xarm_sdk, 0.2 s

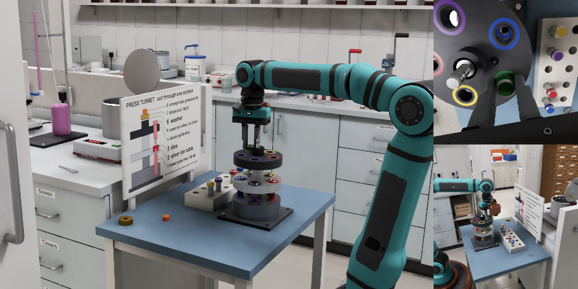R 480 -37 1017, 0 0 -100, 92 40 0, 24. Camera -548 1196 1442, 67 -70 -26, -72 -69 1
arm.set_servo_cartesian([480.1, -37.2, 1017.2, 180.0, 0.1, 113.8])
arm.set_gripper_position(189)

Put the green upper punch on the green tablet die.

arm.set_servo_cartesian([479.8, -37.2, 1015.2, 180.0, 0.2, 113.8])
arm.set_gripper_position(0)
